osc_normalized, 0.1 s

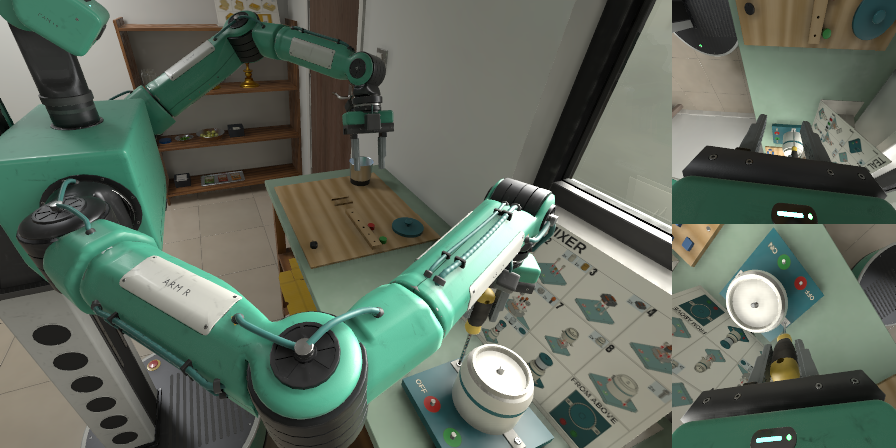R 664 -452 194, -2 -4 -100, -85 53 -1, 32. L 620 -68 311, -5 -36 -93, 99 -15 1, 50. Base. Camera 275 -729 647, 30 76 -57, 94 -35 3

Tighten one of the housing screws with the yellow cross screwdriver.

[0.000, 0.000, 0.000, 0.000, 0.000, 0.000, 1.00, 0.000, 0.000, 0.000, 0.000, 0.000, 0.000, 0.09, 0.000, 0.000, 0.000]
